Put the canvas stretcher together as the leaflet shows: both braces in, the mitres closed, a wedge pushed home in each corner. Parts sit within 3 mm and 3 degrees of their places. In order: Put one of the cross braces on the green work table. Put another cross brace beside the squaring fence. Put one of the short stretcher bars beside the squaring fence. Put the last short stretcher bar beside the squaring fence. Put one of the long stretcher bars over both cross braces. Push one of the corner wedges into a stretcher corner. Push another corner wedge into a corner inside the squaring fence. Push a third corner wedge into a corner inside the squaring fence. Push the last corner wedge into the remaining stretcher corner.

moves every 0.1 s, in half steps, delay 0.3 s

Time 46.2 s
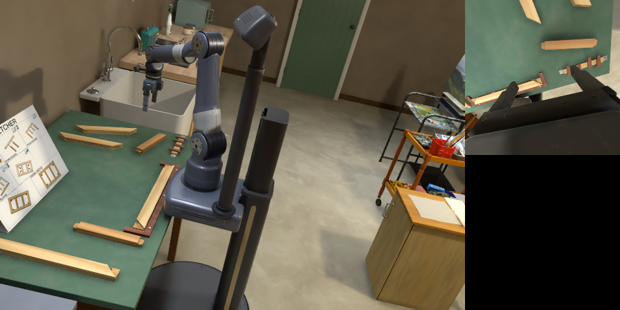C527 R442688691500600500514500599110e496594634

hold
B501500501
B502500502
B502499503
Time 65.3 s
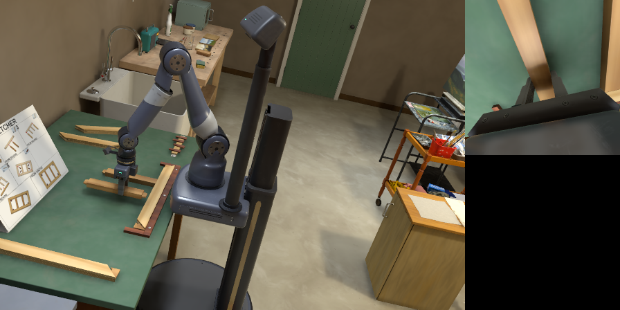C527 R439741598500600500510500600035e471604608

R500528504
R500538504
R501540503
R508530502
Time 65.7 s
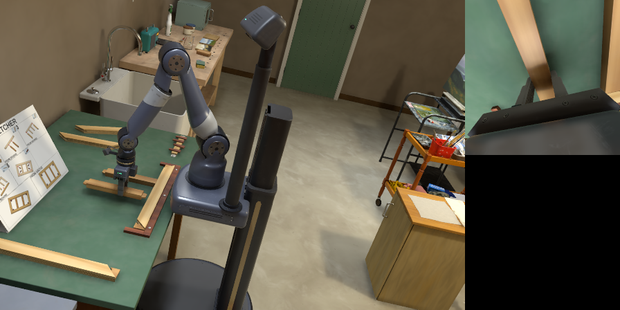C527 R438744598500600500510500600035e468606608

R516514500
R523504500
R525504501
R521504500
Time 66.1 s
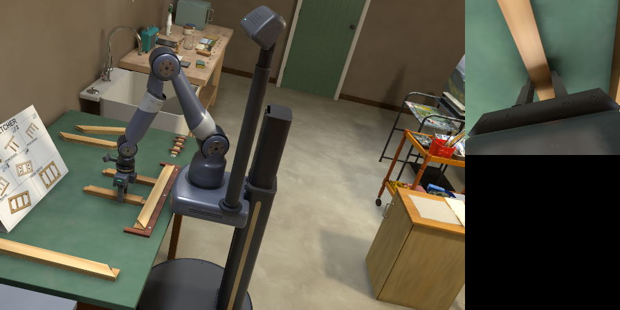C527 R440750599500600500510500600035e463610606

R517504498
R512504500
hold
hold
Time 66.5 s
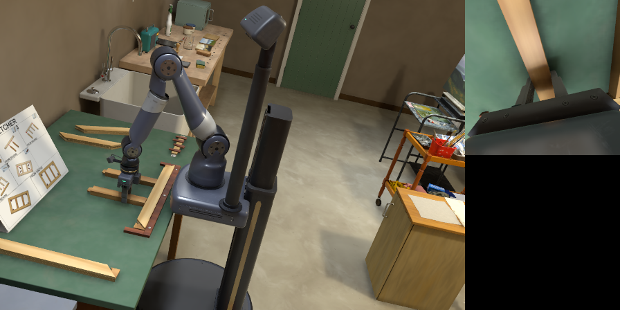C527 R443750598500600500510500600035e464609605

R508504502500500500517
hold
hold
hold
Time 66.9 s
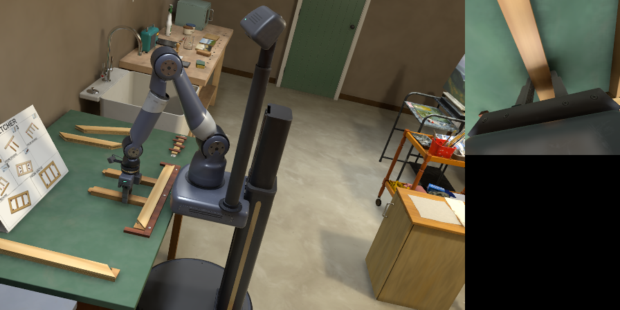C527 R444750598500600500510500600039e464609605

R500492500
R500480500
R502462501
R502442504
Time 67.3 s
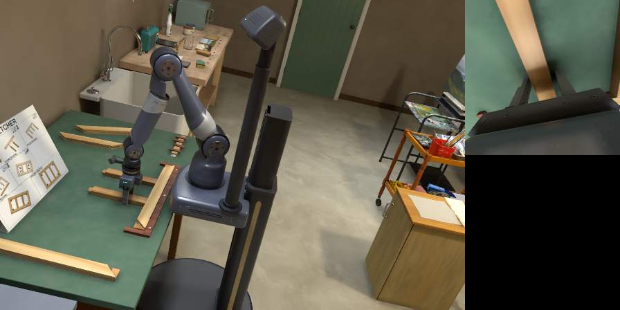C527 R444750598499600500510500600052e464609605

R496438514500498500500
R490452536
R479472564499494497510
R469490593500492500500
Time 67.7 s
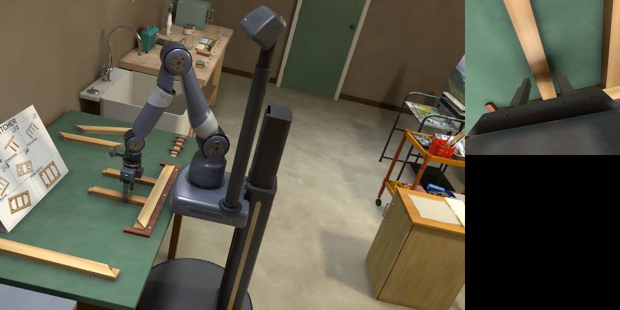C527 R444741599499600500510500600052e471604607

R464502613500490500500
R464504620500490500500
R461504621502490501500
R460506623502490501500
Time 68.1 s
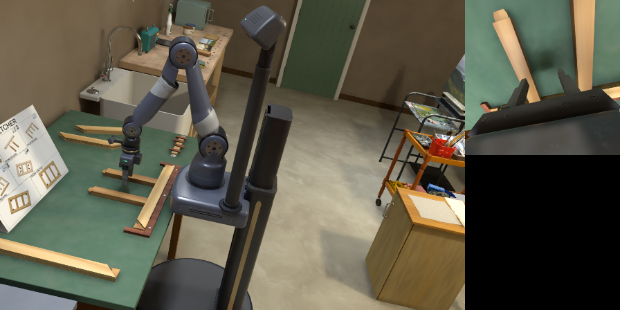C527 R439736614500600500505500600062e476600617

R462506619503490499500
R461504621503490499500
R462504619502490501500
R460506623502490501500
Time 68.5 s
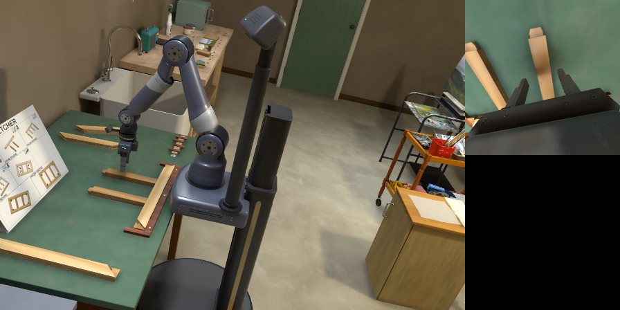C527 R429737643500600499497501600062e470604634

R461506618502490501500
R460504623502490501500
R462504619502490501500
R463504618503490499500
